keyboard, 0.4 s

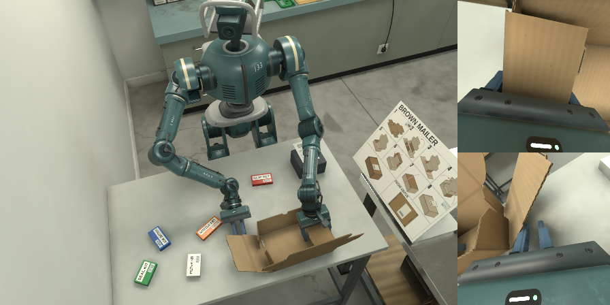R -48 1262 641, 19 45 -87, -97 21 -10, 19. L 241 1261 651, 21 95 -25, -96 16 -22, 84. Base. Camera 1284, -6 76 65, 100 8 0

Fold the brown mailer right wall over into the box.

R> d3 r3 s1 i3 e8 l14 z4 L> d1 f1 z2
